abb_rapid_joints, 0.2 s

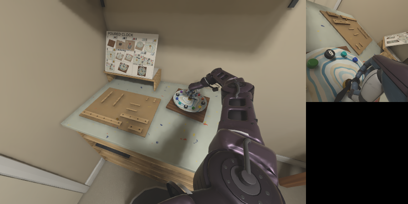R joints 86 73 -111 31 154 -78 -100, 423 -564 73, 7 4 -100, 70 71 8, 4, tips 15 27 91, 15 49 91, 5 38 52, -9 36 46, -18 35 43. Torso joints 607. Base. Head -34 44. Camera 119 -50 532, 60 -40 -69, -56 -83 0
MoveAbsJ [85.6,73.0,-111.2,31.5,154.0,-77.8,-100.1], vmax, fine, tool0;
g_MoveTo 4.2;
Set_thumb [15.0,26.7,90.7];
Set_index [15.3,49.3,91.4];
Set_middle [5.4,37.7,51.9];
Set_ring [-8.9,36.3,46.4];
Set_little [-18.4,35.2,42.5];
Set_torso [606.6];
Set_base [0.0,0.0,0.0];
Set_head [-33.9,43.6];

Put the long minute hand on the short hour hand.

MoveAbsJ [83.3,70.9,-110.6,27.1,155.6,-80.5,-102.7], vmax, fine, tool0;
g_MoveTo 0.0;
Set_thumb [15.1,35.5,87.6];
Set_index [17.3,39.5,84.9];
Set_middle [5.4,37.7,51.8];
Set_ring [-9.1,36.6,46.0];
Set_little [-17.9,34.8,42.8];
Set_base [-0.1,-0.2,0.0];
